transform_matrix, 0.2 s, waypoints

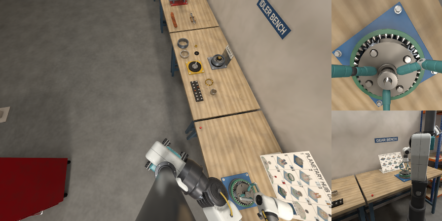R 175 -573 74, 0 0 -100, 29 96 0, 41, tips 0 -27 168, 24 13 168, -24 13 168. Base. Camera 17 22 1123, 29 22 -93, 60 -80 0
matrix: -0.957 0.291 -0.001 0.175 0.291 0.957 -0.001 -0.573 0.001 -0.001 -1.000 0.074; gripper: 0.041; thumb: 0.000 -0.027 0.168; index: 0.024 0.013 0.168; middle: -0.024 0.013 0.168
base: 0.000 0.000 0.000

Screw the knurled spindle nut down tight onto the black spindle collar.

matrix: -0.936 -0.351 0.000 0.176 -0.351 0.936 0.000 -0.573 0.000 0.000 -1.000 0.074; middle: -0.023 0.013 0.168
